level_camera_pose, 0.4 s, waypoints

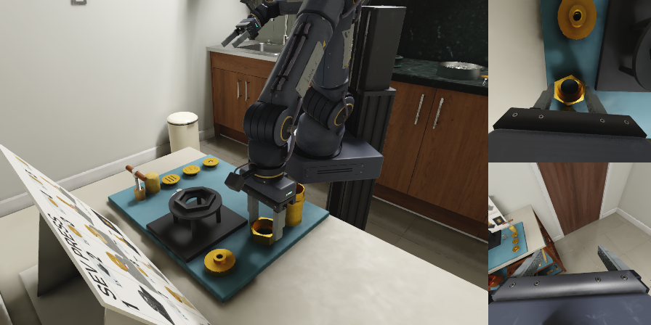R -55 167 1291, -73 57 -37, -39 10 92, 110. L 42 422 517, 0 100 0, -67 0 74, 57. Base. Camera 1248, 0 47 88, 100 0 0
R486542573427557463461510592110 L510606379500600500433500574057 B500500500

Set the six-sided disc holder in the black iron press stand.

L496586383500600500452500588050
